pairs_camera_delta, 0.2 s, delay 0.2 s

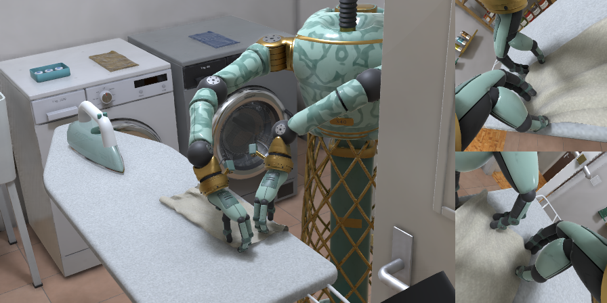R 19 191 1357, 4 93 38, 62 27 -73, 31, tips 11 18 104, 18 61 105, 3 61 105. L 85 155 1412, 6 91 42, 40 -40 82, 38, tips 12 -14 104, 18 -65 105, 3 -65 105. Camera 1642, -6 -90 -42

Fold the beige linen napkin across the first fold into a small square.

R: position x=+0 y=+3 z=+2 rotation rx=+0.1 ry=+0.0 rz=-0.2 grip=+1 thumb thumb_x=+2 thumb_y=-1 thumb_z=+1 index index_x=+0 index_y=+0 index_z=+0 middle middle_x=+0 middle_y=+0 middle_z=+0 | L: position x=-1 y=+4 z=+0 rotation rx=+0.1 ry=+0.0 rz=+0.0 grip=+1 thumb thumb_x=+0 thumb_y=+0 thumb_z=+0 index index_x=+0 index_y=+0 index_z=+0 middle middle_x=+0 middle_y=+0 middle_z=+1
